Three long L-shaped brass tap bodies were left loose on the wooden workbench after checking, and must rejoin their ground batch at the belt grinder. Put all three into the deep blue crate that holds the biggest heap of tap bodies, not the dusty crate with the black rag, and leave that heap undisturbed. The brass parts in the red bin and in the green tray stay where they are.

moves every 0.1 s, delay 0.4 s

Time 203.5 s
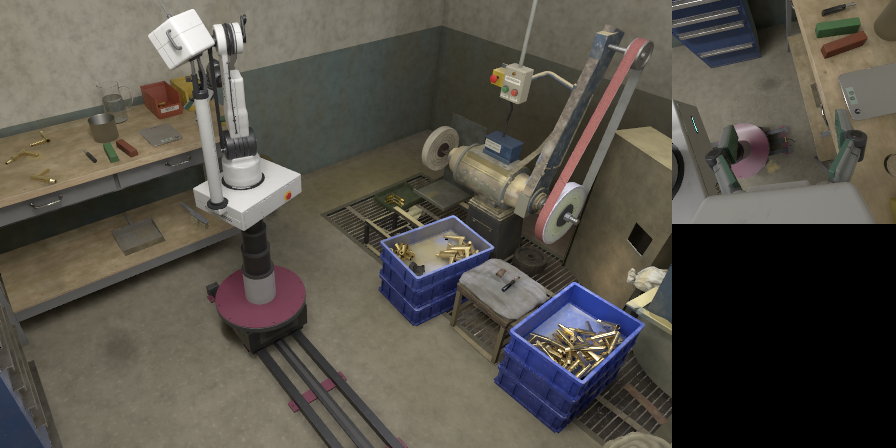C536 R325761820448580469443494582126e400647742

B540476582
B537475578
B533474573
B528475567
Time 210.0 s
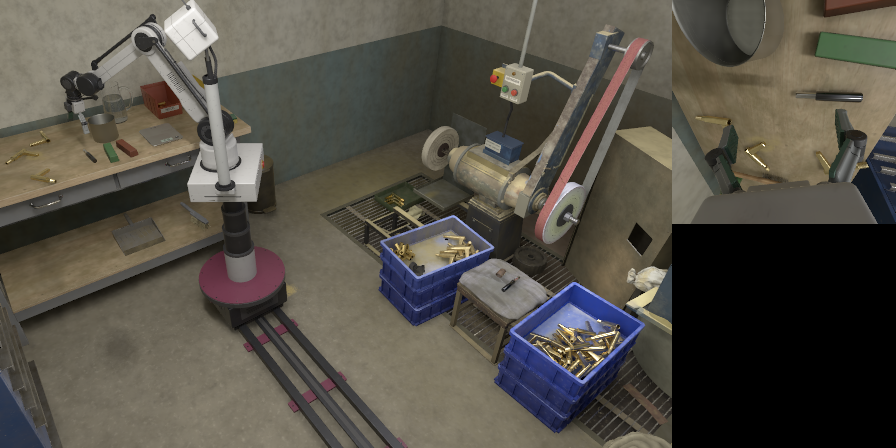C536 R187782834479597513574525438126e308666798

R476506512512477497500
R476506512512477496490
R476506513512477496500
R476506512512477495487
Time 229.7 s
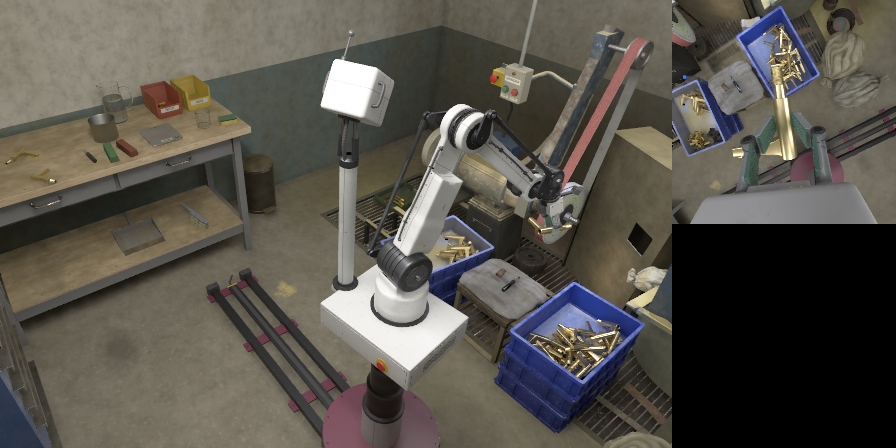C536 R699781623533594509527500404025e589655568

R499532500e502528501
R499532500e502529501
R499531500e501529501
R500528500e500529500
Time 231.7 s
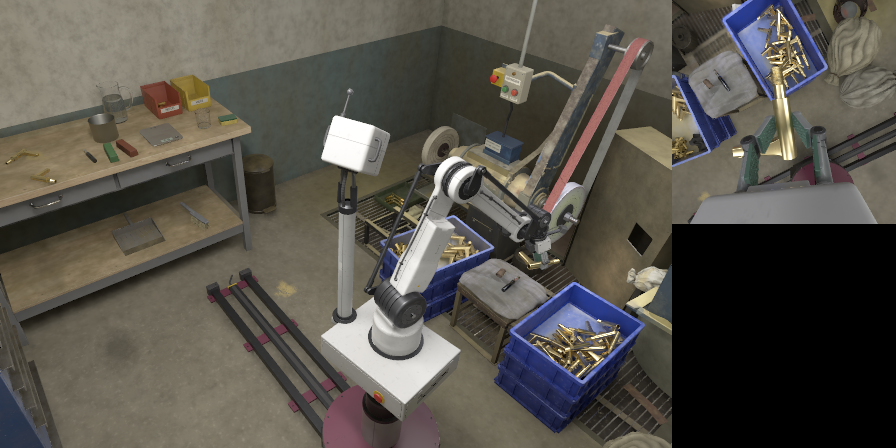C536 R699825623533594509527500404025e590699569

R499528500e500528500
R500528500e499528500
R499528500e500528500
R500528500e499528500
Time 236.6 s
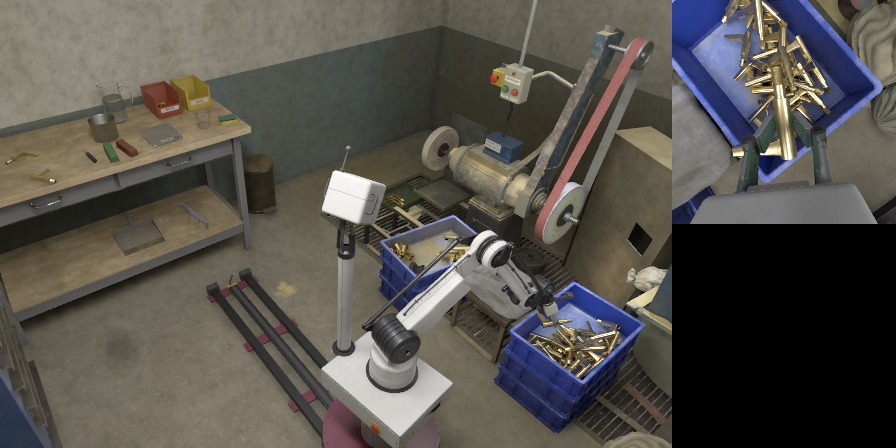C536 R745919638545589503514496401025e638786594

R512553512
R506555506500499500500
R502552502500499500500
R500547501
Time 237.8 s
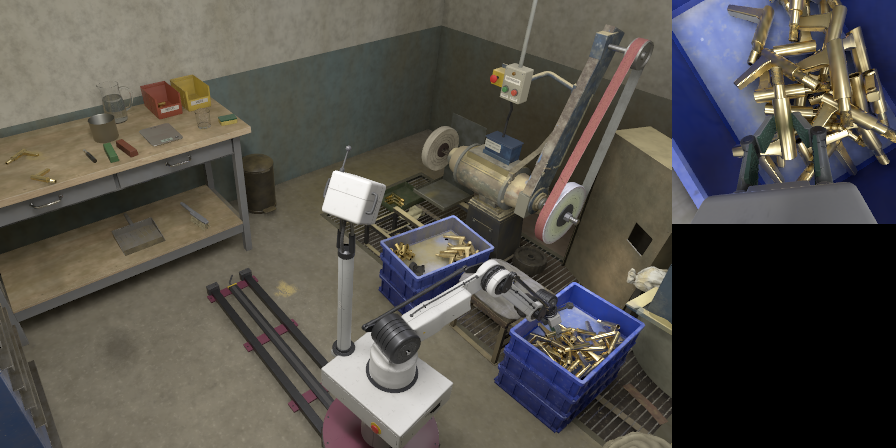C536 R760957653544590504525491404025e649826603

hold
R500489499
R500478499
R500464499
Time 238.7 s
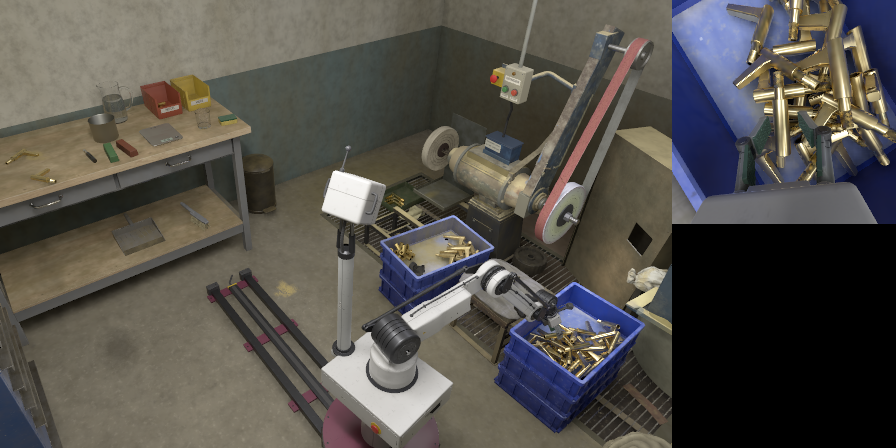C536 R760952652544590504525491404042e648820603

R486429496
R481430494501500501500
R475431493501500501500
R472433492501500501503
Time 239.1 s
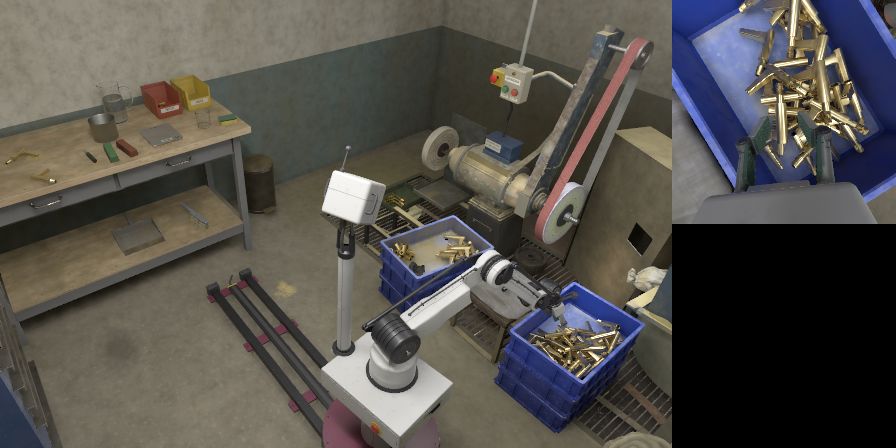C536 R760933652544590504525492404042e644804600

R469434491501500502500
R469435491
R469435490
R469434491500500502500
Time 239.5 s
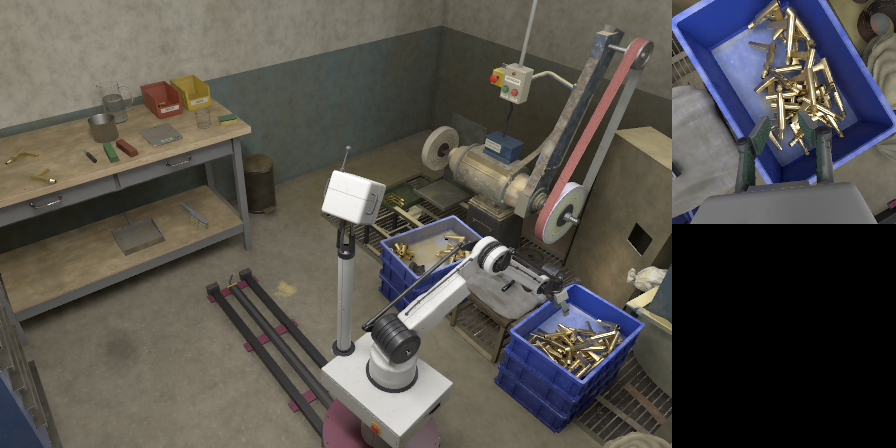C536 R754910650543590504525493404042e636785596

R469434490
R469434491501500502500
R468435491501500502503
R468435491
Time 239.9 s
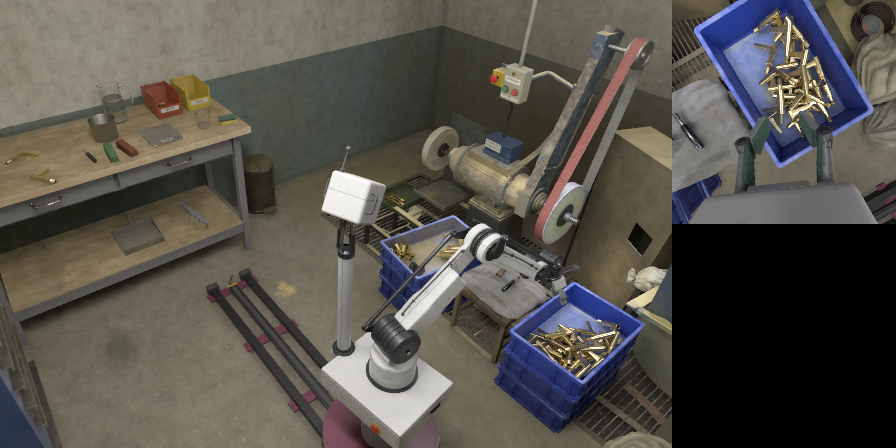C536 R744889648541591505525494403045e624768590

R468435491501500502500
R469434491
R469434491501499502500
R469434491
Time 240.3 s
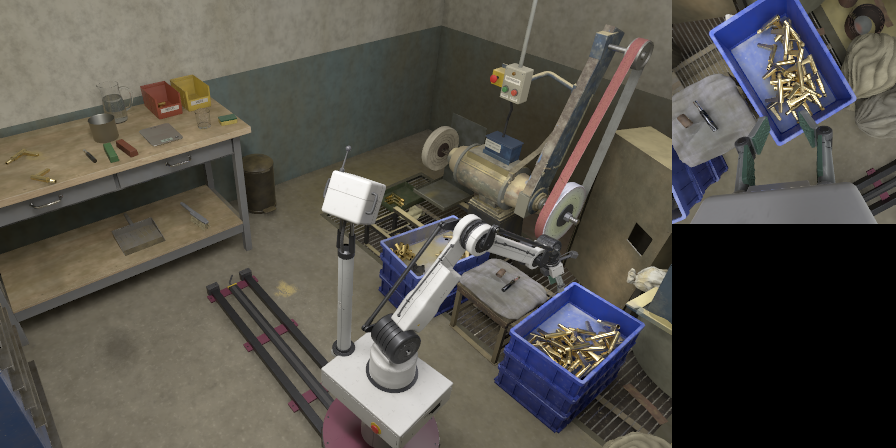C536 R734868645539592506526495403048e611755583

R469435491
R469435491501500502503
R469434491
R469434490501500502504
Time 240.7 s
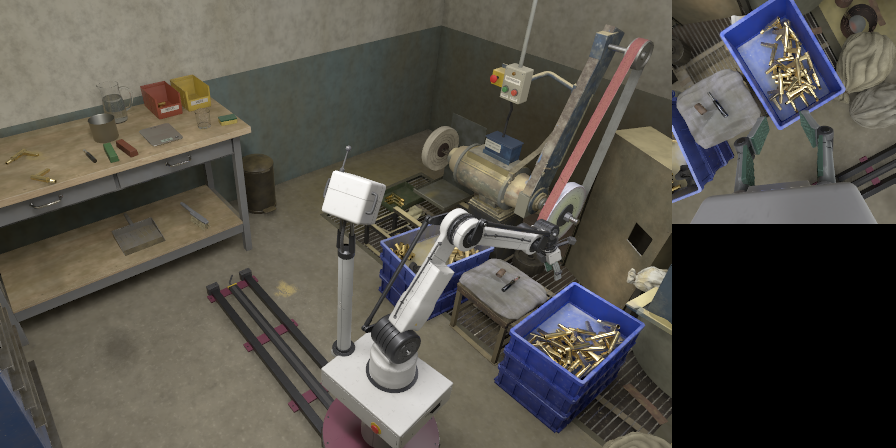C536 R724847642538592507526496404048e597745576

R468434490
R468435490501500502500
R468435491
R469436491501500502500
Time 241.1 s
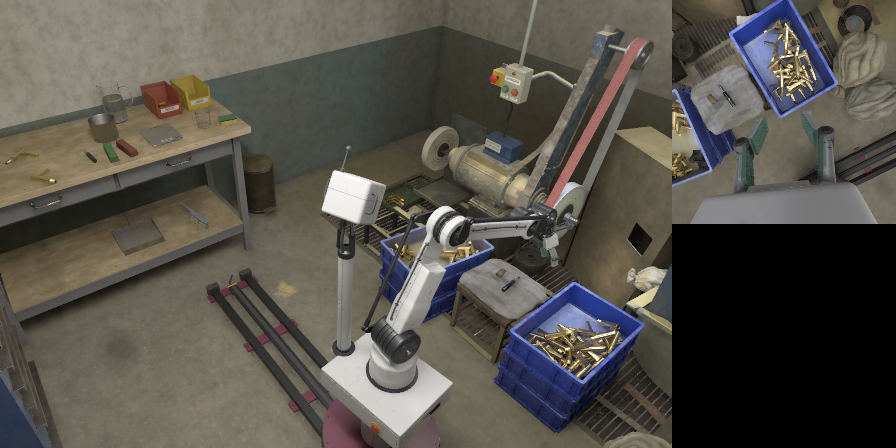C536 R714827639536593508526498404052e585739569

R472440492
R475447493
R480457494500500501500
R484467496
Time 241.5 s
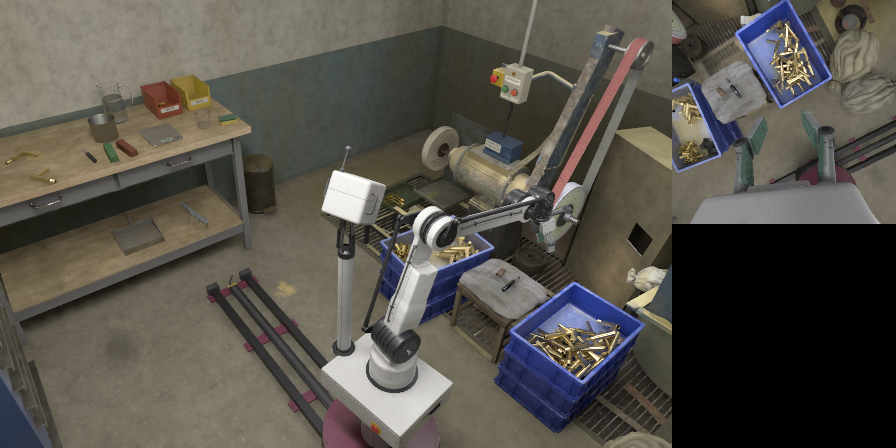C536 R705808637535593508526499404052e576736563

R491480497
R495490499
hold
hold
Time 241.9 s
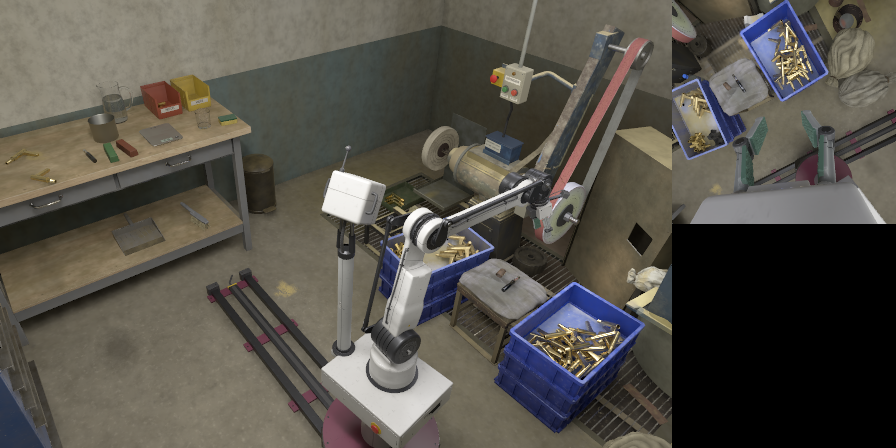C536 R696789634533594509527500404052e567734558

hold
hold
B501501502
B501502506
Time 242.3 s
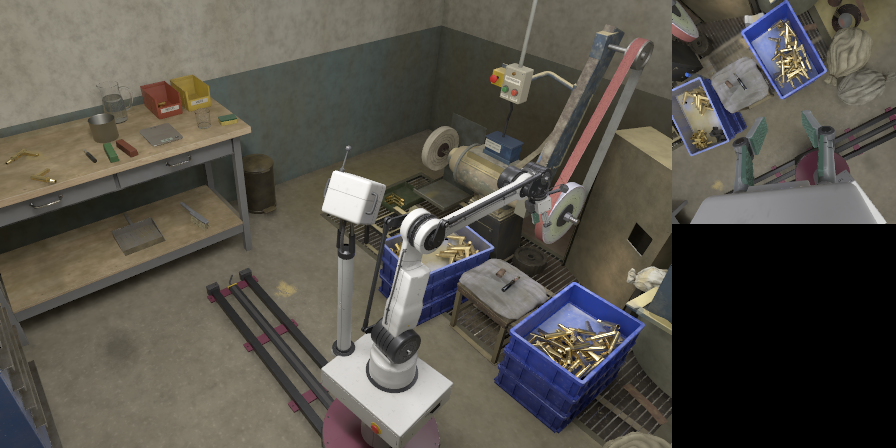C536 R694785634533594509526500404052e567734558

B500503510
B500504514
B501505518
B501507523
B502509527
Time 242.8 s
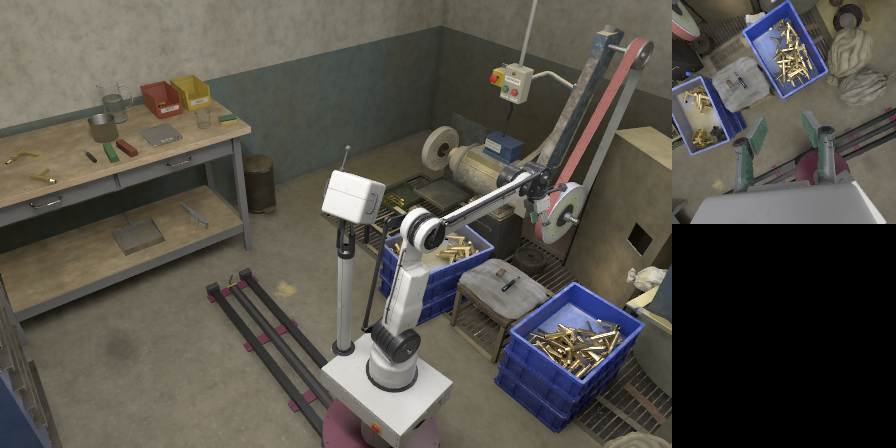C536 R693785636533594509527500404052e567734558

B503511531
B503513535
B503515539
B504518543
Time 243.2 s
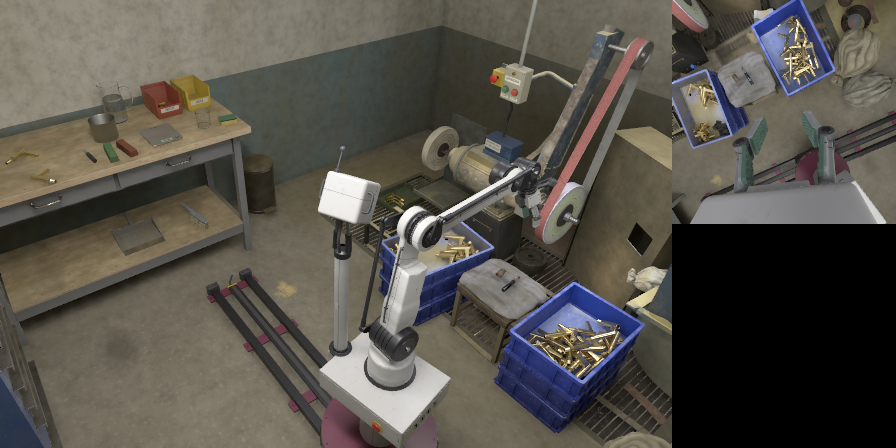C536 R685785647532594511534500406052e564734562

B506520546
B508523550
B510525554
B512528557
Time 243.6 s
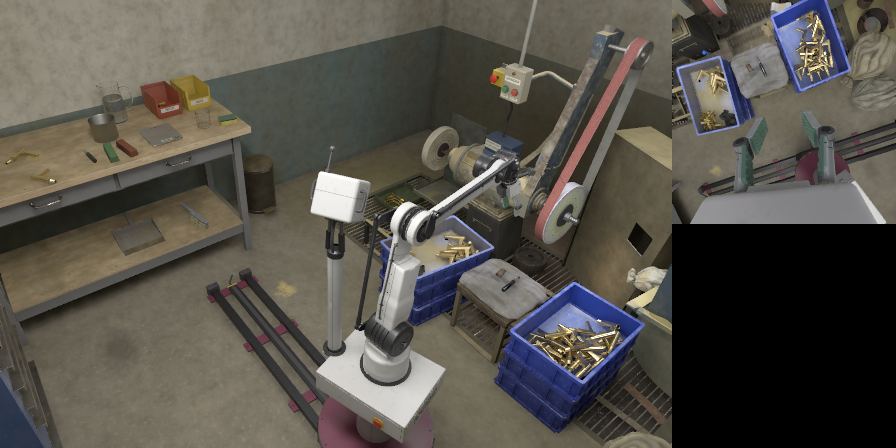C536 R669785667531594515544500410052e558734569

B514531560
B517534563
B521537566
B525539568
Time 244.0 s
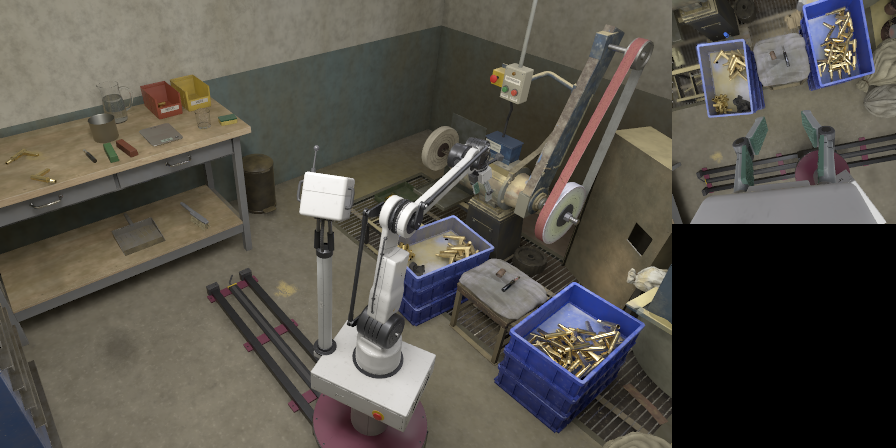C536 R645785694528594519557500418052e549734580

B529541571
B533542574
B537544576
B542544578
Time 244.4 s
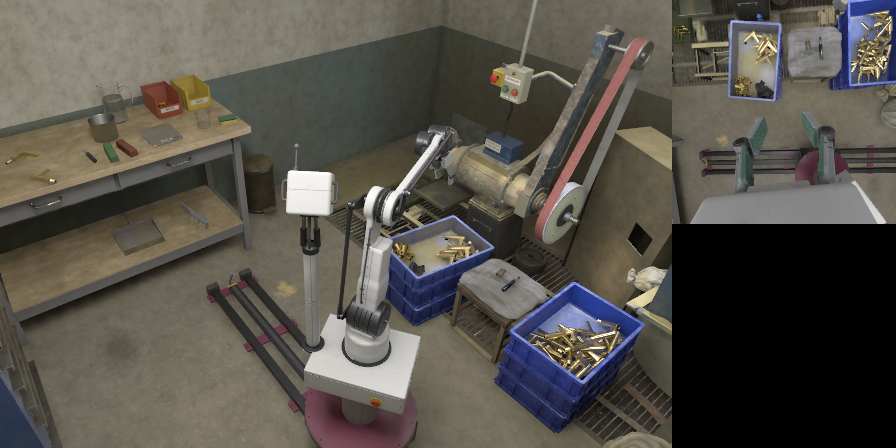C536 R608785725524594524571500429052e535734596

B548544580
B553544581
B557543582
B562541584
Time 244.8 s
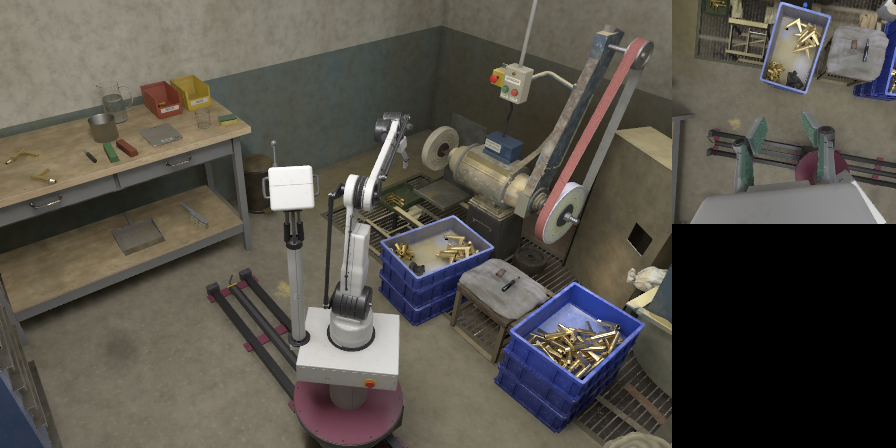C536 R560785757519594528584499446052e517734616

B566538585
B570535586
B573531586
B576526587
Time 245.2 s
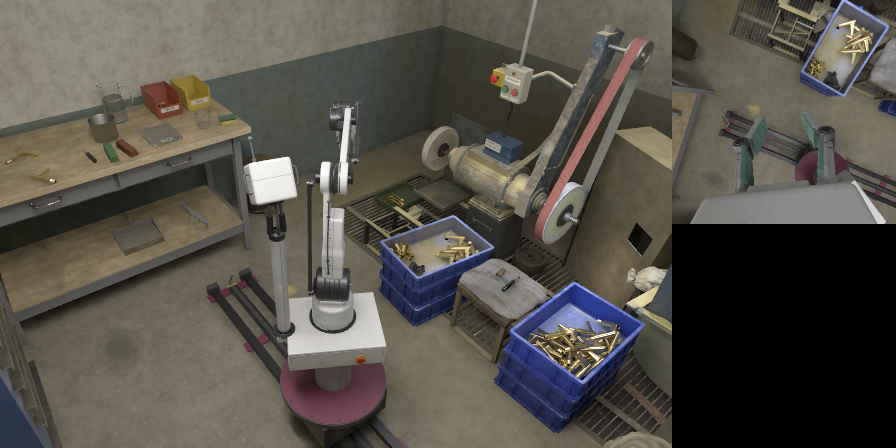C536 R504785788512594532594499467052e495734640

B578522587
B580517587
B580512586
B579507586
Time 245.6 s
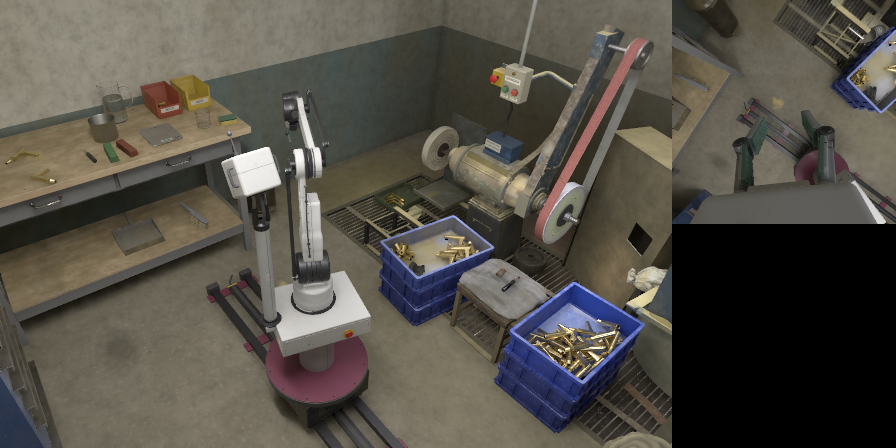C536 R443785811504594534600499491052e470734665

B578503586
B576497585
B573493583
B570489582
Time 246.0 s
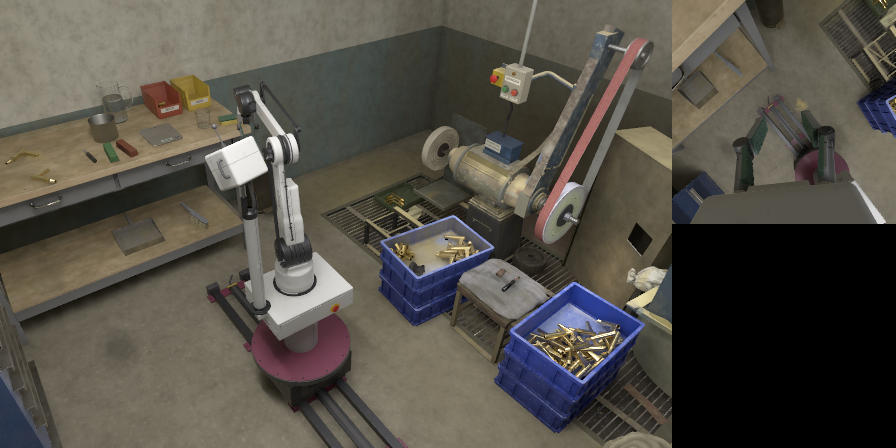C536 R383785824495594534599499516052e445734690

B566486581
B562482579
B557480577
B553479575
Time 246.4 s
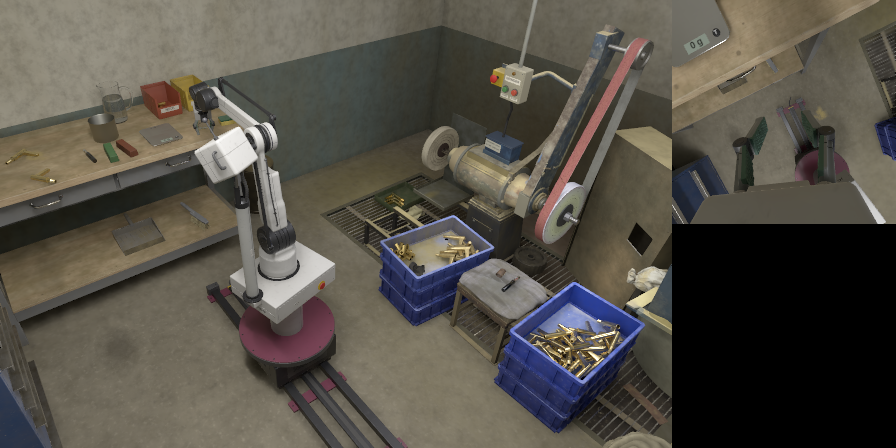C536 R330785826487594532592499539052e423734711

B548478572
B543476570
B538476567
R500500500 B534477565
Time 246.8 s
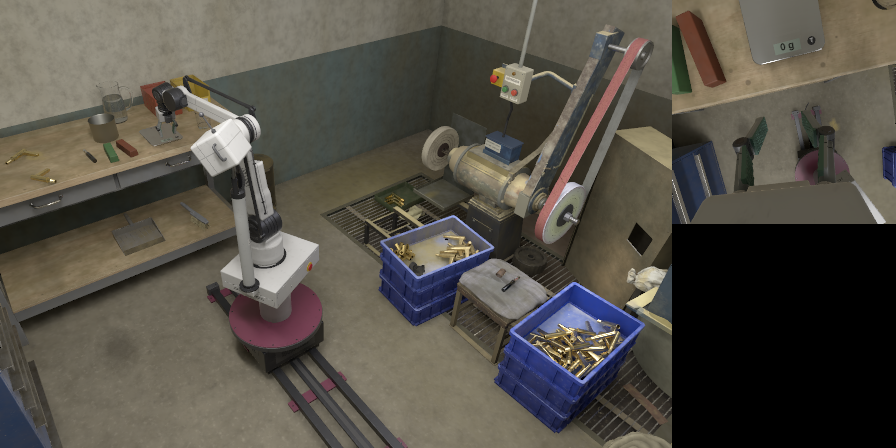C536 R289785820481594528581499558052e405734727

B530478562
B526479559
B522480555
B519481551
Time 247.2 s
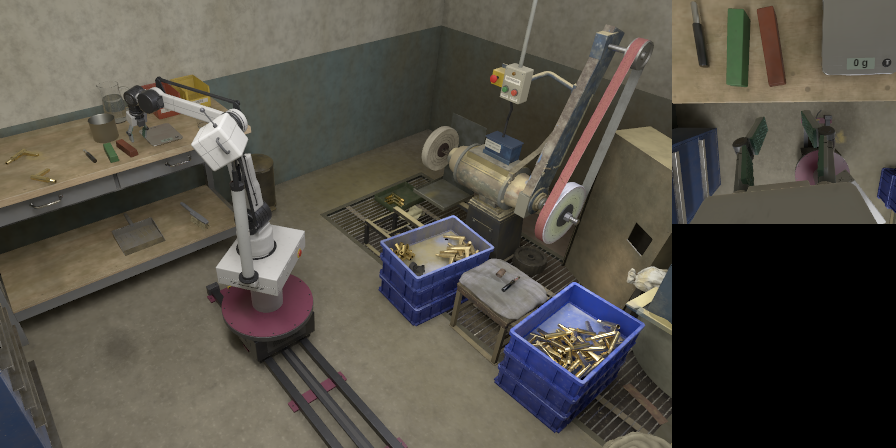C536 R260785807476594524568499573052e392734739

B516483548
B514485545
B511486541
B509488537
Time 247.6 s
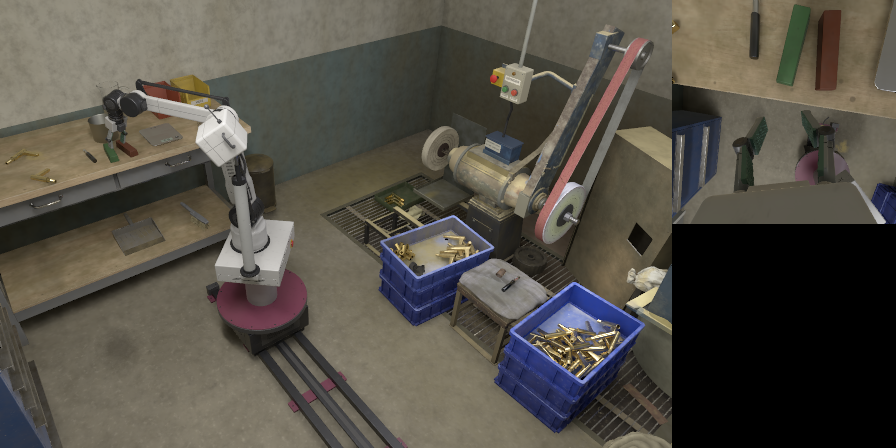C536 R243785792472594519556499583052e383734745

B508490533
B506491529
B504492525
B504494521
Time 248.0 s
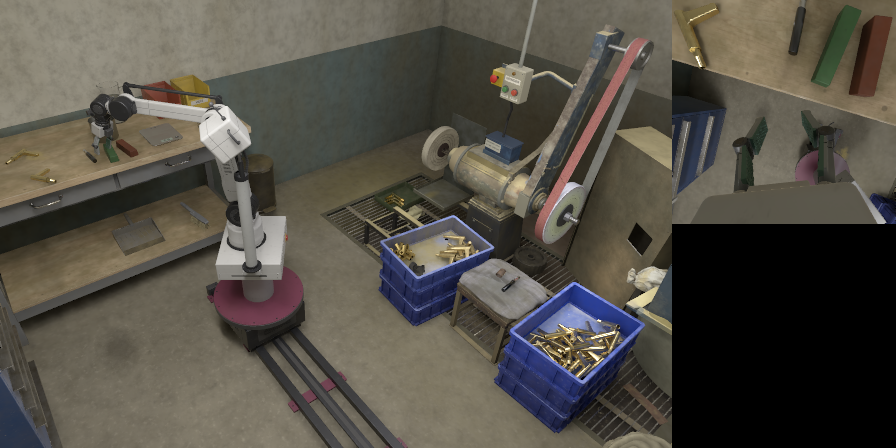C536 R233785779470594516546500589052e378734749

B503496517
B502496513
B501498508
hold
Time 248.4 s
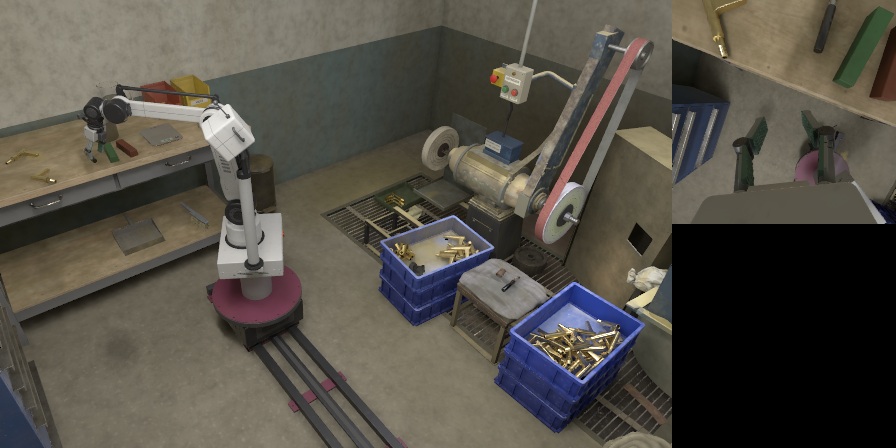C536 R229785769469594514539500592052e376734750

hold
hold
hold
R490502500
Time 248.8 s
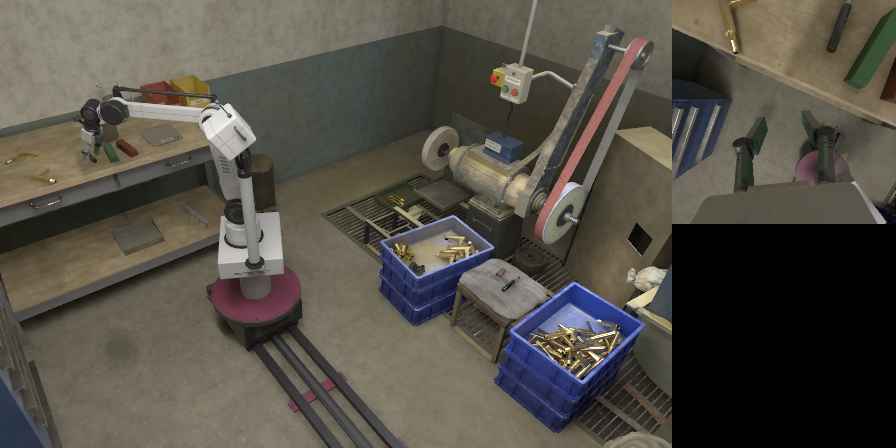C536 R228785765468594513536500593052e375734750

R478505499500499500500
R462509498
R452511498500498500500
R442512497500498500500
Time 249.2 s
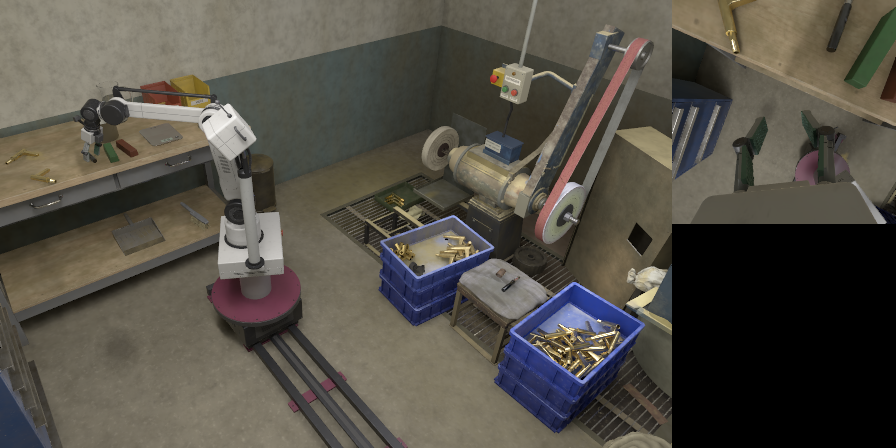C536 R228785765468594513536500593052e375734750

R436512497500498500500
R432511497500498501500
R431510497500498501500
R431508497500498501500
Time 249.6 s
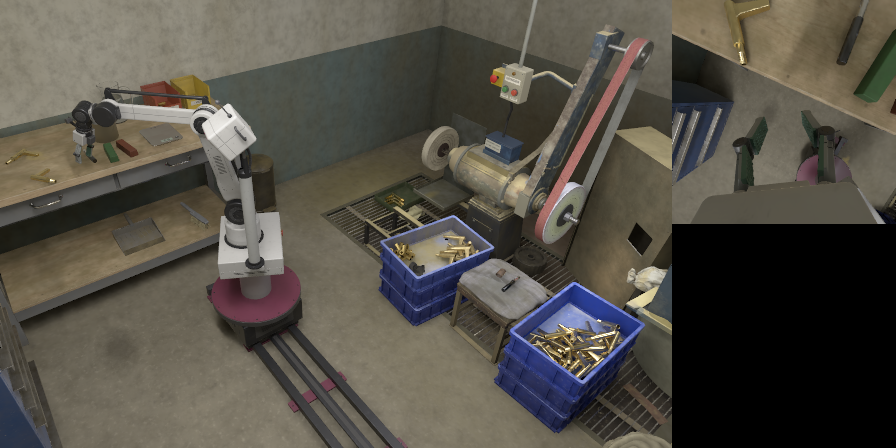C536 R214788765468594512535500594052e362737751

R431506497
R436504497
R443502498500499501500
R455501498
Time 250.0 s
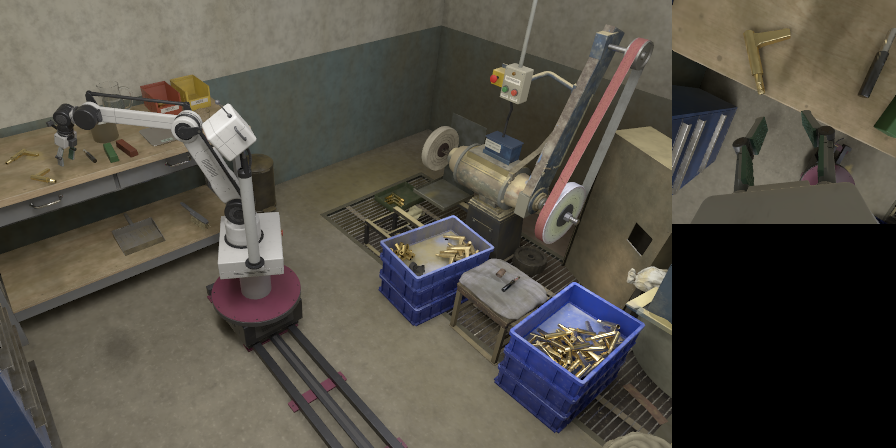C536 R193791764468594511533500594052e340745752

R466500498500499501500
R479500499
R489500499
hold
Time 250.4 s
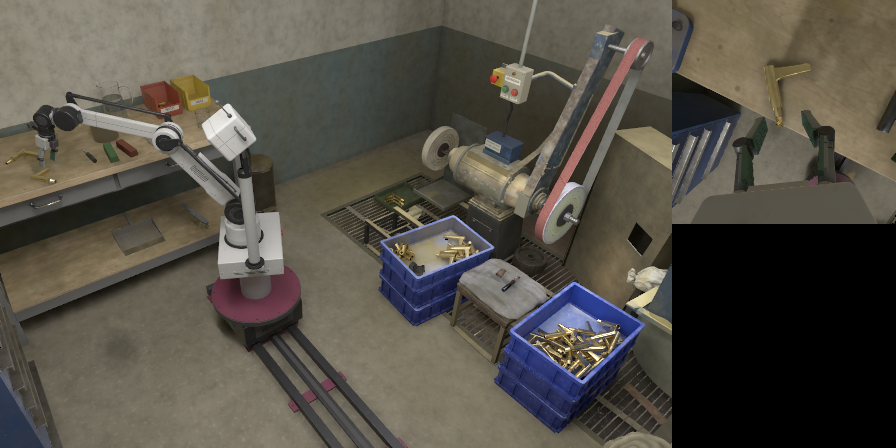C536 R174792764468594511532500595052e318760752

hold
hold
hold
R498508500
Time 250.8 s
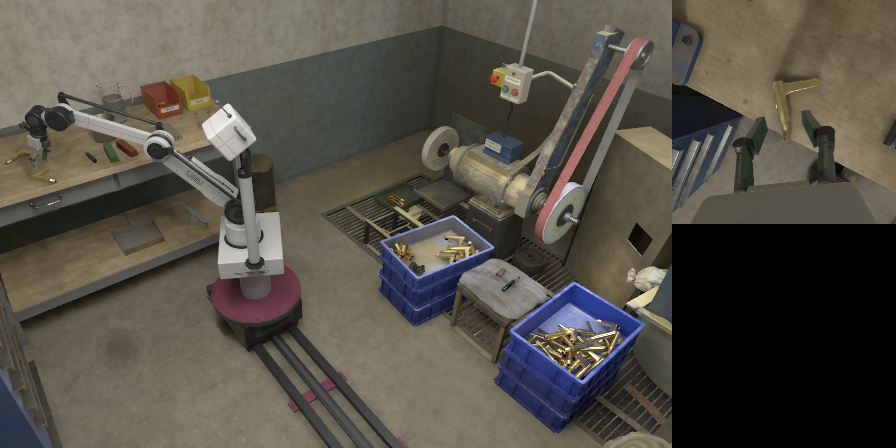C536 R168792763468594511531500595052e311766752

R495517500500499500500
R493524499
R492527499
R492528499500499500500
R492529499
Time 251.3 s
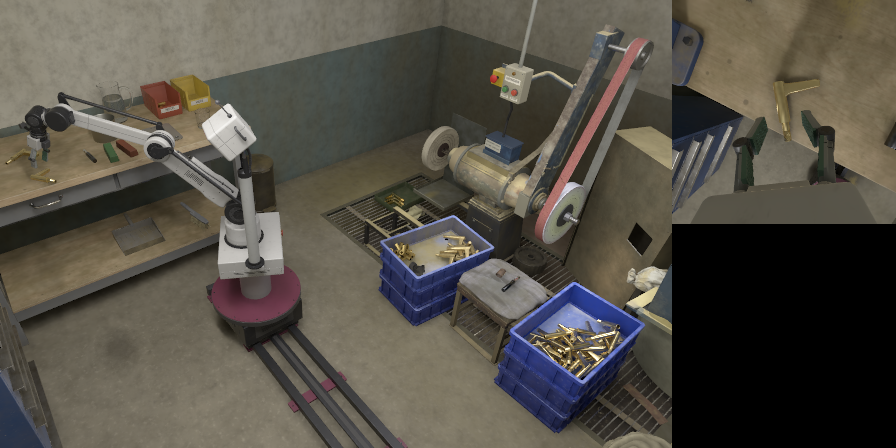C536 R168794763467594511531500595052e312766752

R493529500
R494529500
R495526501
R496523501
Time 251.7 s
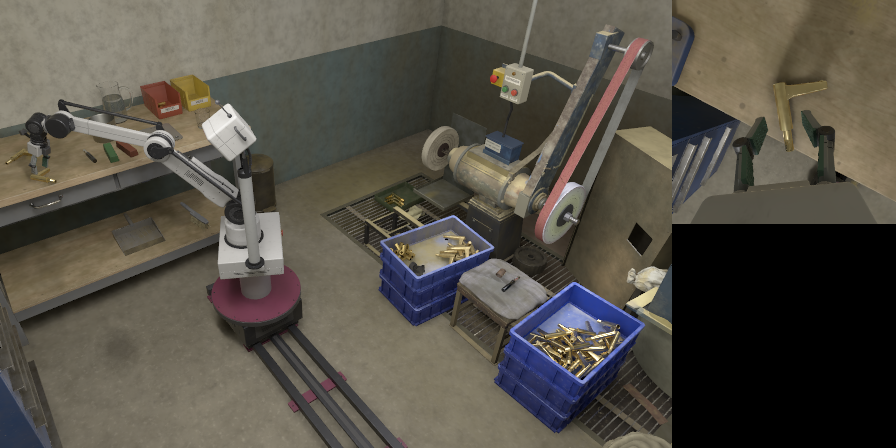C536 R165803763467594510530500595052e311766752

R497515501
R499508500
hold
R500500500499500500460
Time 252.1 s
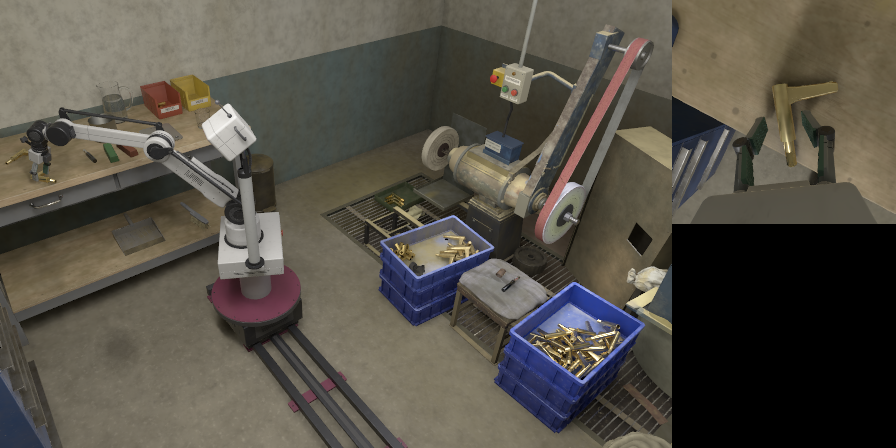C536 R163812763467594510530500595052e311767752

R500500500499500500460
R500500500500500500460
R500500500500500500460
R500500500500500500467
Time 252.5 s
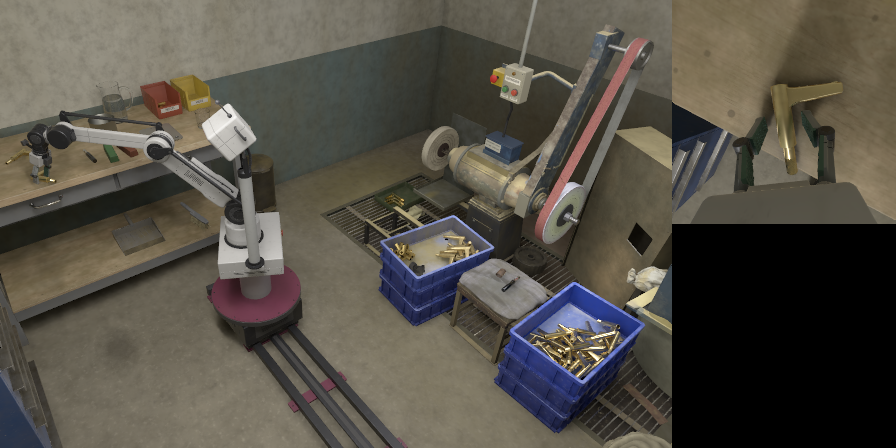C536 R163814763467594510530500595052e311767752

hold
hold
hold
R503488499
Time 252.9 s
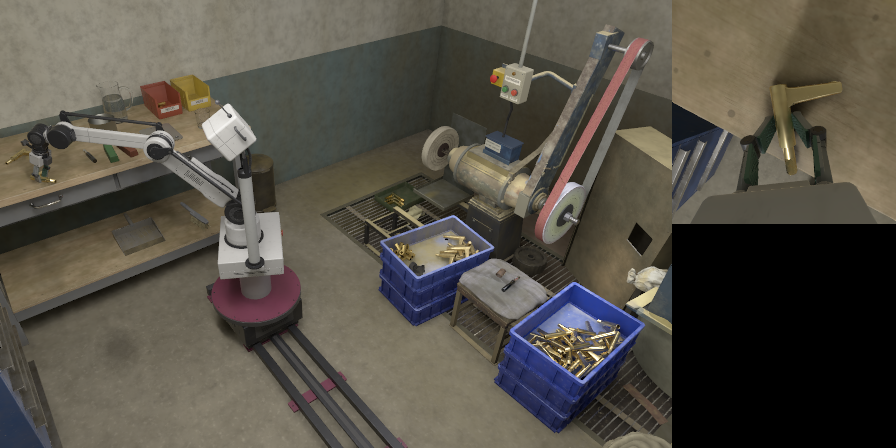C536 R163814763467594510530500595025e311767752

R506476499
R513462498
R521455498
R535453497
R548454497
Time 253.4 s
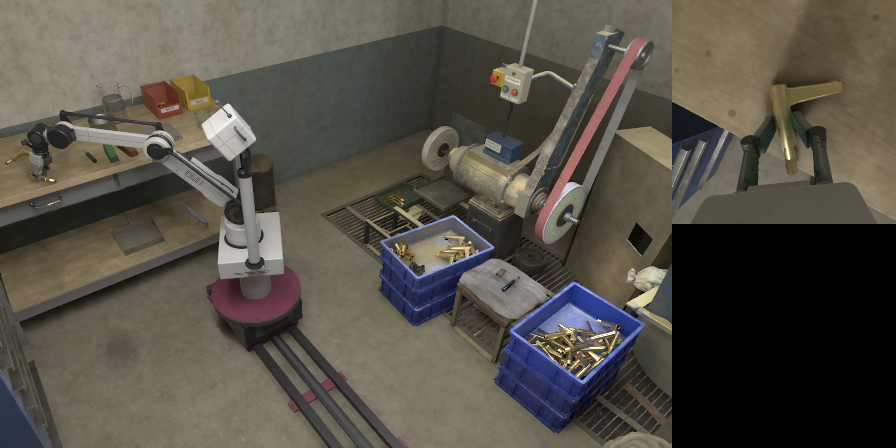C536 R164811763467594510530501595025e311766752

R561464495
R569474495
R574484494
R576488494
